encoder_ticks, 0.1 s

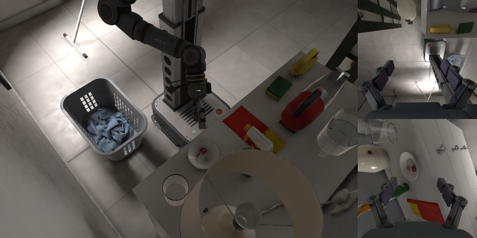R joints -38 29 128 -16 -61 -28, 378 -365 70, 59 -39 -71, -59 39 -71, 94. L joints -2 134 119 130 -69 22, 402 338 379, 0 0 -100, 0 -100 0, 106. Torso joints 858. Camera 670 -729 869, -38 35 -86, 67 74 1
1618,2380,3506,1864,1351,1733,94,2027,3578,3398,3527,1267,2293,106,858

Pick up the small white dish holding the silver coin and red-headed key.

1655,2353,3445,1861,1387,1713,59,2027,3578,3398,3527,1267,2293,106,858
